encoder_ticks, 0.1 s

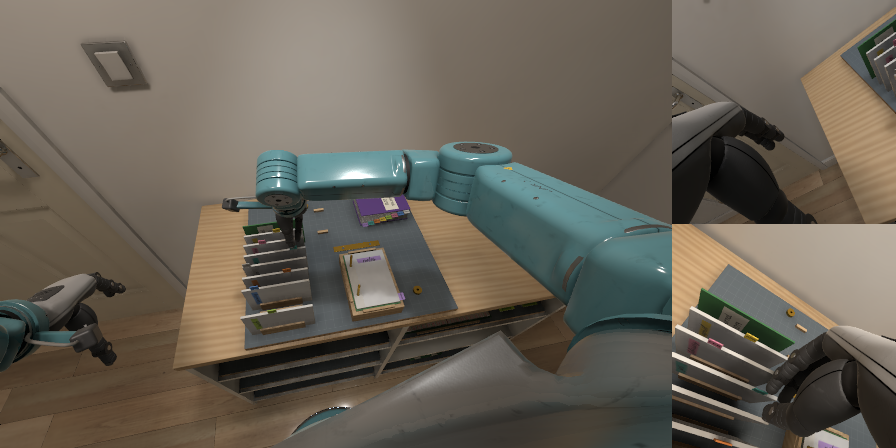R joints 72 22 -83 93 48 -93 98, 486 -82 177, -24 13 -96, 85 -46 -27, 8, tips 15 35 125, 24 58 125, 6 59 125. L joints 15 32 -14 138 21 -102 33, 400 237 235, 0 0 -100, -100 0 0, 96, tips 15 12 123, 21 -106 124, 4 -106 125. Torso joints 372. Base. Head -23 50. Camera 118 -30 664, 59 -25 -77, -39 -92 0
2869,2297,1105,3111,2598,991,3167,8,15,35,125,24,58,125,6,59,125,2221,2410,1890,3622,2288,886,2421,96,15,12,123,21,-106,124,4,-106,125,372,0,0,2048,1784,2622

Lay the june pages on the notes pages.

2873,2249,1041,3109,2476,1037,3139,8,15,35,125,24,58,125,6,58,125,2221,2410,1890,3622,2289,886,2421,96,15,12,123,21,-106,124,4,-106,125,372,0,0,2048,1785,2622
